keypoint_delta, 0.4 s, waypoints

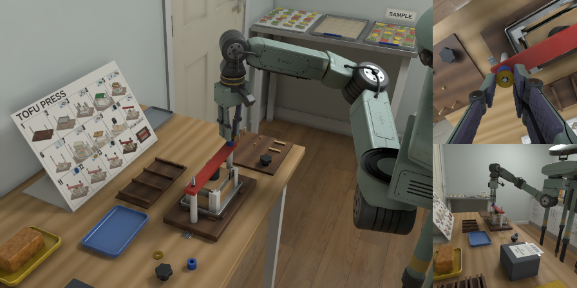R 48 624 1043, 0 100 0, -82 0 -57, 23. Base. Camera 802, 1 54 84, 100 -1 0

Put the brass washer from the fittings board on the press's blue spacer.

R500508500492500495508500506 B500500500
